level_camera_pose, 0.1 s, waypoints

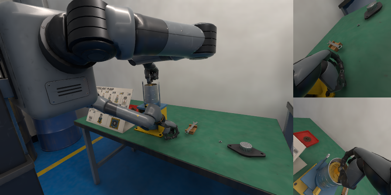R 16 149 839, 0 100 -1, 46 1 89, 0, tips 17 35 107, 25 59 108, 6 44 65, -13 42 58. L 106 457 702, 0 100 1, -85 1 -53, 1, tips 17 -33 107, 25 -57 109, 6 -45 63, -14 -42 57. Base. Camera 456, -2 27 96, 100 8 0
R504537460500600499546501589000t500500500i500500500m500500500r500500500 L527614425500600501415501447001t500500500i500500500m500500500r500500500 B500500500

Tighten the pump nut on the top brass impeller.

R504538460501600500584499555000t501507497i500494497m500501498r500501498 L527615426500600501415500447000t501493498i500507497r500501500
